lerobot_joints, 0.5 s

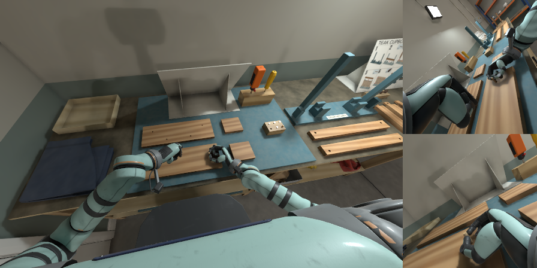R joints -7 36 -36 109 55 5 48, 360 -98 39, 27 95 -19, 96 -27 2, 0, tips 14 28 90, 16 44 92, 6 37 58. L joints 13 29 -39 135 44 -75 31, 336 25 112, 21 -25 -95, -60 73 -33, 0, tips 18 -37 68, 15 -39 104, 5 -37 62. Torso joints 299. Base. Head -10 52. Camera 100 -14 596, 55 -11 -83, -17 -98 1
{"right_j1.pos": -6.8, "right_j2.pos": 36.5, "right_j3.pos": -36.4, "right_j4.pos": 109.3, "right_j5.pos": 54.6, "right_j6.pos": 5.1, "right_j7.pos": 47.8, "right_grip.pos": 0, "right_thumb_x.pos": 14.4, "right_thumb_y.pos": 28.0, "right_thumb_z.pos": 90.4, "right_index_x.pos": 15.7, "right_index_y.pos": 44.1, "right_index_z.pos": 92.1, "right_middle_x.pos": 5.5, "right_middle_y.pos": 36.7, "right_middle_z.pos": 58.1, "left_j1.pos": 12.9, "left_j2.pos": 29.2, "left_j3.pos": -38.6, "left_j4.pos": 135.3, "left_j5.pos": 43.8, "left_j6.pos": -74.6, "left_j7.pos": 30.5, "left_grip.pos": 0, "left_thumb_x.pos": 17.6, "left_thumb_y.pos": -36.9, "left_thumb_z.pos": 67.6, "left_index_x.pos": 14.9, "left_index_y.pos": -38.7, "left_index_z.pos": 104.1, "left_middle_x.pos": 5.1, "left_middle_y.pos": -36.7, "left_middle_z.pos": 62.3, "t1.pos": 299.1, "forward.pos": 0.0, "left.pos": 0.0, "turn_left.pos": 0.0, "pan.pos": -10.1, "tilt.pos": 52.0}

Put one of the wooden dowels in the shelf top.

{"right_j1.pos": -6.8, "right_j2.pos": 36.4, "right_j3.pos": -36.4, "right_j4.pos": 109.3, "right_j5.pos": 54.6, "right_j6.pos": 5.1, "right_j7.pos": 47.7, "right_grip.pos": 6, "right_thumb_x.pos": 14.4, "right_thumb_y.pos": 24.1, "right_thumb_z.pos": 90.5, "right_index_x.pos": 15.2, "right_index_y.pos": 47.9, "right_index_z.pos": 92.4, "right_middle_x.pos": 5.4, "right_middle_y.pos": 36.7, "right_middle_z.pos": 58.8, "left_j1.pos": 12.9, "left_j2.pos": 29.2, "left_j3.pos": -38.5, "left_j4.pos": 135.3, "left_j5.pos": 43.8, "left_j6.pos": -74.6, "left_j7.pos": 30.5, "left_grip.pos": 0, "left_thumb_x.pos": 18.1, "left_thumb_y.pos": -37.5, "left_thumb_z.pos": 67.8, "left_index_x.pos": 14.7, "left_index_y.pos": -39.8, "left_index_z.pos": 105.0, "left_middle_x.pos": 5.1, "left_middle_y.pos": -36.6, "left_middle_z.pos": 62.5, "t1.pos": 299.1, "forward.pos": 0.0, "left.pos": 0.2, "turn_left.pos": 0.0, "pan.pos": -9.9, "tilt.pos": 52.0}
